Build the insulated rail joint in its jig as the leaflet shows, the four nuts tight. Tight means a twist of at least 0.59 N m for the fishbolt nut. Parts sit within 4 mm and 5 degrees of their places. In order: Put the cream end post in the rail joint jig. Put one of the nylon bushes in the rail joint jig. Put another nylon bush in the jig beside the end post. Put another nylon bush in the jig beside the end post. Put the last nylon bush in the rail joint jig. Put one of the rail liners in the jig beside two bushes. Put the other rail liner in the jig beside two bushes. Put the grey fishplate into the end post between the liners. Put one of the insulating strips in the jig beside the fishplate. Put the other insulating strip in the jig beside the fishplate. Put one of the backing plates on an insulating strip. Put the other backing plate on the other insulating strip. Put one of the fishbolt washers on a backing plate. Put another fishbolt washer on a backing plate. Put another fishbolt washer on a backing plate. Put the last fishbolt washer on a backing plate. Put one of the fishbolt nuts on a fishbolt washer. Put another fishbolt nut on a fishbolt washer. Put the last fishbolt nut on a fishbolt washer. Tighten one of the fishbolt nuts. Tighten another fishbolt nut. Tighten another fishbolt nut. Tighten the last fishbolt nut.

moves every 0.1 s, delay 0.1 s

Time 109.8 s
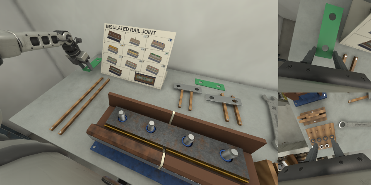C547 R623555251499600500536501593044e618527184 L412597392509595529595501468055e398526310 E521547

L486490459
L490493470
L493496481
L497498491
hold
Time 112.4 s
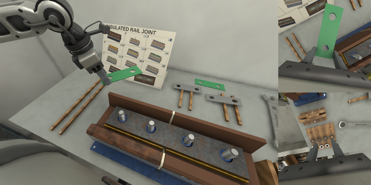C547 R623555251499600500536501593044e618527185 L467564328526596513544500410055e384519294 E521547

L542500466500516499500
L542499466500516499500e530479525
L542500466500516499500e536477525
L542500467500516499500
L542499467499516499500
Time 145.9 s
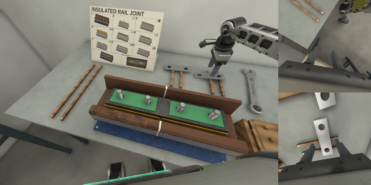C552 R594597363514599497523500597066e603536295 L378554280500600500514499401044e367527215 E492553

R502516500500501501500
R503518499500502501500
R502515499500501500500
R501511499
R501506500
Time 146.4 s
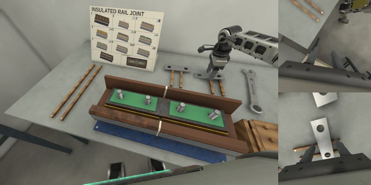C552 R596605363513599497525500597066e602539295 L378554280500600500514499401044e367527215 E492553

hold
hold
R500500500500500500460
R500500500500500500460
R500500500500500500460
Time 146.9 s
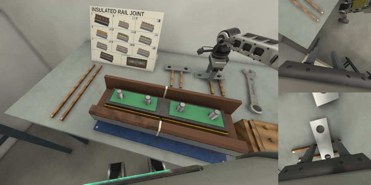C552 R596606363513599497525500597048e602539295 L378554280500600500514500401044e367527215 E492553

R500500500500500500490
R500500500500500500490
R500500500500500500490
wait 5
R500492500
R499482499
R493468497
R485460492
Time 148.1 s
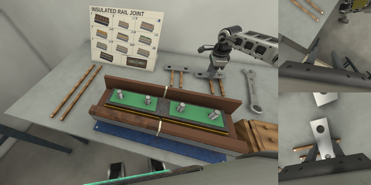C552 R596603363513599497525500597046e602538294 L378554280500600499514499401044e367527214 E492553

R472463485500500501500
R462472479500500502500
R457477476500500502500
R455478475500500502500
R455479475500500502500
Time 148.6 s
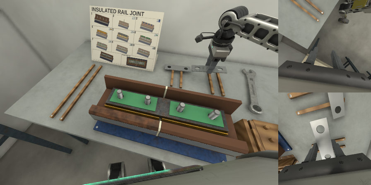C552 R580586354511599497525500597046e607533291 L378554280500600499514499401044e367527215 E492553

R455479475500500502500
R455478475500500502500
R455478475500500502500
R454479475500500502500e488493513
R454479475500500502500e487490514
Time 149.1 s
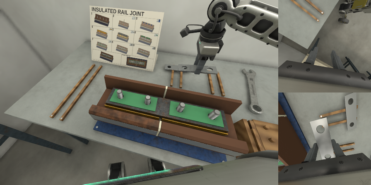C552 R556574340508600498525500597046e604531294 L378554280500600499514499401044e367527215 E492553

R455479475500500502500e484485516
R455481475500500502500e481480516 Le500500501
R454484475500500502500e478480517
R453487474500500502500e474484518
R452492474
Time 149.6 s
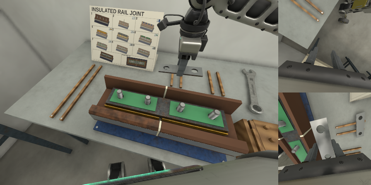C552 R531564326505600499525500597046e595522302 L378554280500600499514499401044e367527215 E492553

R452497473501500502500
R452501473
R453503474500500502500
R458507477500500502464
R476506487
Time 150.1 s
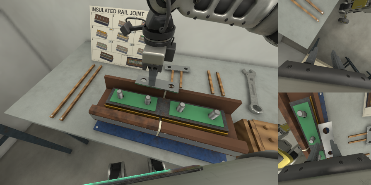C552 R505563311502600500525500597036e575519313 L378554280500600500514500401044e367527215 E492553

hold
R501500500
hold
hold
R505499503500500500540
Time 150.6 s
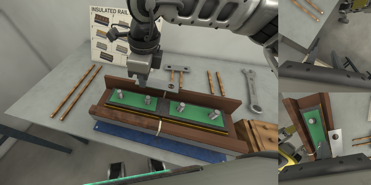C552 R499564308501600500525500597000e569520314 L378554280500600500514499401044e367527215 E492553

R511497506500501500540
R515496508500501500540
R517496508500501501524
R518496509
R517496509
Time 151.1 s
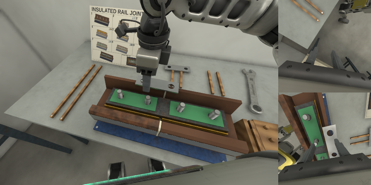C552 R505563311501600500527500596064e576520312 L378554280500600500514499401044e367527215 E492553

R515497508500501500500
R512497506
R507498503
hold
hold
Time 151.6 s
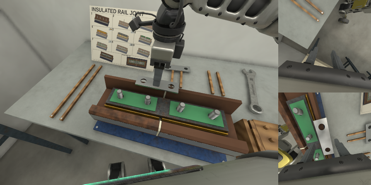C552 R512561314500600500527500596064e582520310 L378554280500600500514500401044e367527215 E492553

R500506500
R500512501500499500500
R501517501
R501518500500499500500
R500515500
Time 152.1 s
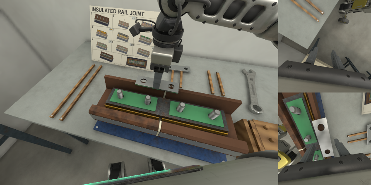C552 R512565315500600500527500596064e583522309 L378554280500600500514499401044e367527215 E492553

R500511500
R500506500
R500502500
hold
R500500500500500500460
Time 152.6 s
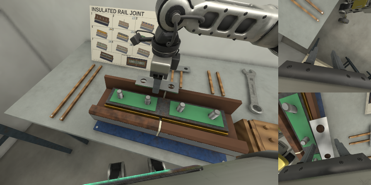C552 R512570315500600500526500597064e583525309 L378554280500600500514499401044e367527215 E492553

R500500500500500500460
R500500500500500500460
R500500500500500500490
R500500500500500500490
R500500500500500500490
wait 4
R499493500
R498486499
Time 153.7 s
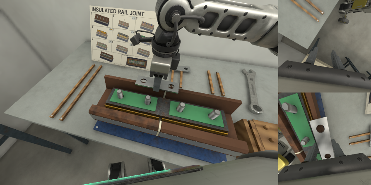C552 R512571315500600500526500597046e583525309 L378554280500600500514499401044e367527215 E492553

R490484495
R482487490
R475493487
R471498485
R470502484500499500500
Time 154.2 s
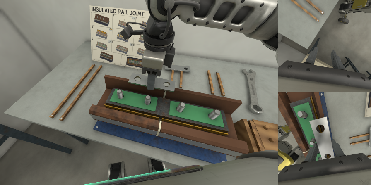C552 R505565311500600500526500597046e576521312 L378554280500600499514499401044e367527215 E492553

R471502485
R477501488
R484500491500500501500
R492500495
hold
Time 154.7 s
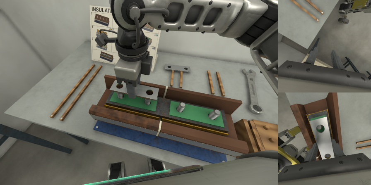C552 R492566304500600500525500597046e562521316 L378554280500600499514499401044e367527215 E492553

hold
hold
R501503499500499500500
R501508499
R501511500
R500512500
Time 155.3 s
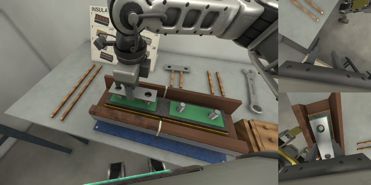C552 R491568303500600500524500597046e562522316 L378554280500600500514499401044e367527215 E492553

R500514500
R500516500
R500514500e501504500
R500510500
R500505500
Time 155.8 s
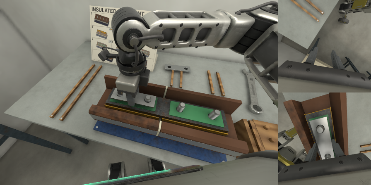C552 R491576303500600500524500597046e562526316 L378554280500600499514499401044e367527215 E492553

R500503500500500500510
hold
hold
hold
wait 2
R500492500
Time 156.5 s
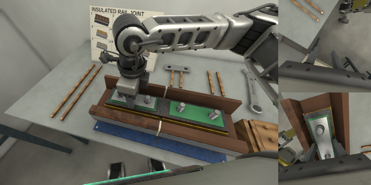C552 R491578303500600500524500597056e562527316 L378554280500600500514499401044e367527215 E492553

R501482500
R501469501
R504462505
R515471518
R526486532500499499508
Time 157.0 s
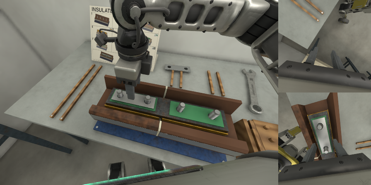C552 R493564305500600500524500597056e563520316 L378554280500600500514500401044e367527215 E492553

R532497539500498500500
R534504540500498500500
R534509540
R533511540
R532514540501499500500
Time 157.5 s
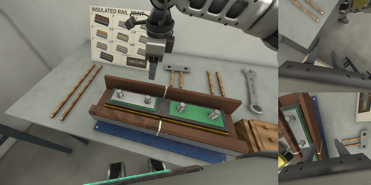C552 R510564326500600500522500597064e578522311 L378554280500600500514500401044e367527215 E492553

R532518539501498500500
R531521537
R531523537500499499500
R530524537
R530523536500499500500
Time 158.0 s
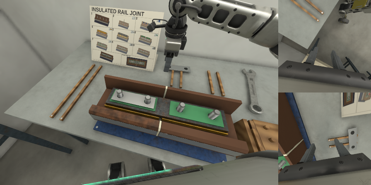C552 R527575348500600500520500598064e587527308 L378554280500600500514500401044e367527215 E492553

R530523536501498500500
R530524536
R529524537501499500500
R529523537500499500500
R527522534
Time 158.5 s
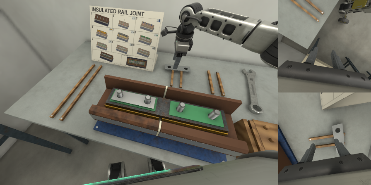C552 R544588368500600500518500598064e586532308 L378554280500600500514500401044e367527215 E492553

R524520530501499500500
R517515523
R511509515501499500500
R504503507
hold
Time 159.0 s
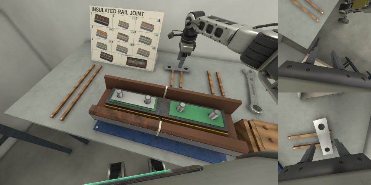C552 R555596380500600500516500599064e577535312 L378554280500600500514500401044e367527215 E492553

hold
hold
R499506500
R499512500
R499517499
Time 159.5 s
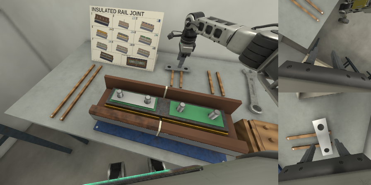C552 R554598380500600500516500599064e576536312 L378554280500600500514500401044e367527215 E492553

R500518499
R500515499
R500511500
R499506500
hold
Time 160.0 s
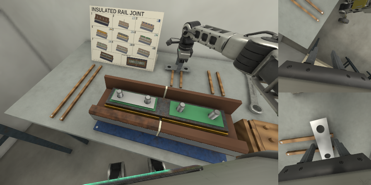C552 R554606380500600500516500599064e575539312 L378554280500600500514499401044e367527215 E492553

R500501500
hold
R500500500500500500460
R500500500500500500460
R500500500500500500460
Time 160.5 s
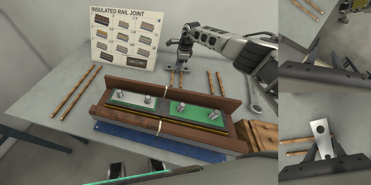C552 R554606380500600500516500599045e575540312 L378554280500600500514499401044e367527215 E492553

R500500500500500500490
R500500500500500500490
R500500500500500500490
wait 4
R500492500
R500483499
R497471495
R493463487
R486465476500497500500
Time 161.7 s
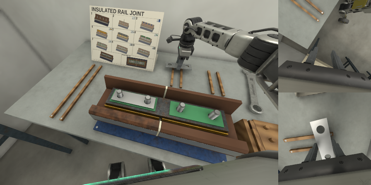C552 R553600379500600500516500599046e577537311 L378554280500600499514499401044e367527214 E492553

R481471466499495500500
R478474461499495500500
R477475460499495500500e518489490
R477476460500495500500e514489492
R478476460500496500500e512489493
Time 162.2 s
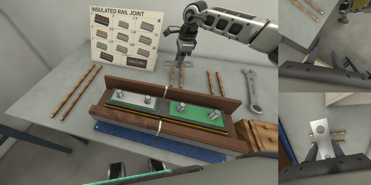C552 R544584361501600500509500600046e590531306 L378554280500600499514499401044e367527214 E492553

R478476460499496501500
R477476460499495500500
R477476460499495500500
R476478459499495501500
R476482458499495501500
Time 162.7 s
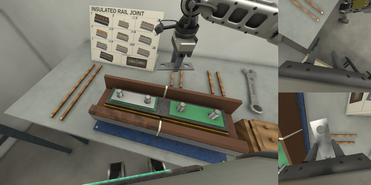C552 R532571339501600500500500600046e593525303 L378554280500600499514499401044e367527215 E492553

R475485457500495500500
R475491456499495500500
R475495456499495500500
R476498459499495500500
R479499463500496500500
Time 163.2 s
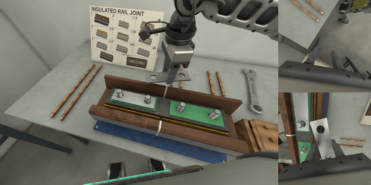C552 R519564316501600500491500600046e589522306 L378554280500600499514499401044e367527215 E492553

R484500473500497501500
R490499483499498501500
R495499492499499500500
hold
hold
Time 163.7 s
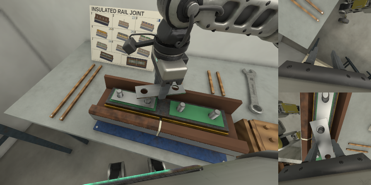C552 R512564303500600500486500599046e582521310 L378554280500600499514499401044e367527215 E492553

hold
B500500496
B500500484
B500500468
R501500500 L501500501 B499500453
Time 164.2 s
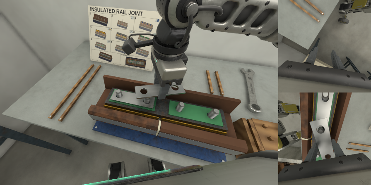C552 R512564303500600500486500599046e582521310 L378554280500600500514500401044e367527215 E492553

B499500442
R501499499 L501500501 B499500435
R501499500 B499500433
B499500435
B499500441
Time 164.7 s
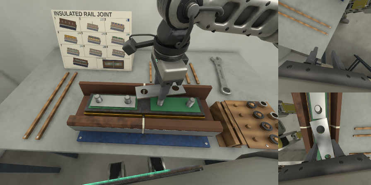C552 R512565303500600500486500599046e583521309 L378554281500600499514499401044e367526215 E492553

B499500452
L499500499 B500500467
R499499500 B500500483
L499500499
hold
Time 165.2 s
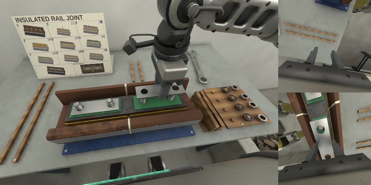C552 R512565303500600500485500599046e582521309 L378554280500600499514499401044e367526215 E492553

hold
hold
R500500500
R499504499
R499508499
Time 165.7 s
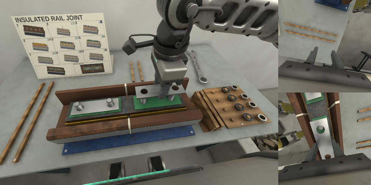C552 R512565303500600500486500599046e582521310 L378554280500600500514499401044e367527215 E492553

R499511500
R499513500
R499516500
R500517499
R500515499
